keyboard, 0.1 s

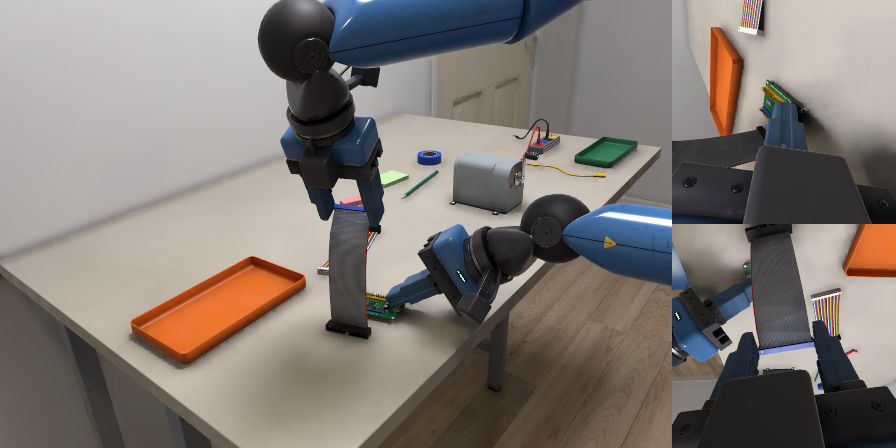R 2 258 604, 17 92 36, -91 1 42, 54. L 59 393 617, -74 57 36, 51 82 -25, 0. Camera 416, -3 42 91, 100 6 0

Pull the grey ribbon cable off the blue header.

R> r2 k2 e1 j1 x10 L> r1
